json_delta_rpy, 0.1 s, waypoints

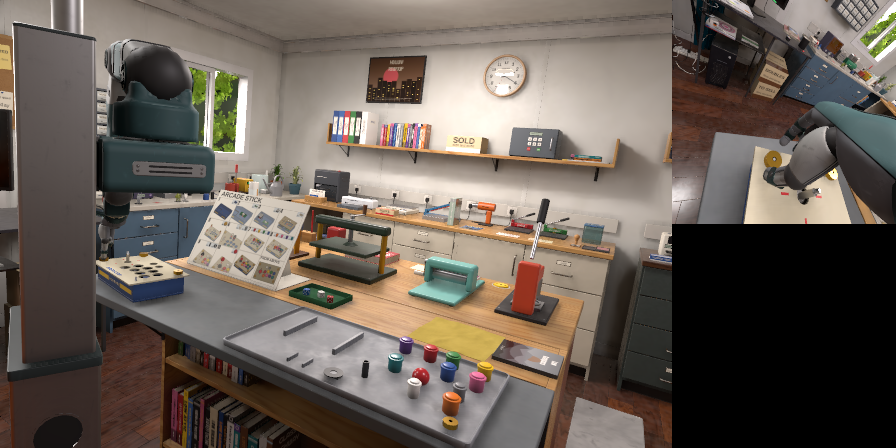R 63 611 85, -12 5 -99, 20 98 3, 23, tips 14 20 124, 15 73 125, 6 43 74. Base. Camera -138 -836 452, 58 80 -16, 82 -57 9

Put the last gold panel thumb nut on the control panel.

{"arm": {"position": {"x": 0.0, "y": 0.0, "z": 2.0}, "rotation": {"roll": 0.0, "pitch": 0.4, "yaw": -0.5}, "thumb": {"thumb_x": 0.2, "thumb_y": 0.2, "thumb_z": 0.0}, "index": {"index_x": -0.1, "index_y": -0.4, "index_z": 0.0}, "middle": {"middle_x": 0.2, "middle_y": 0.1, "middle_z": 0.6}}}
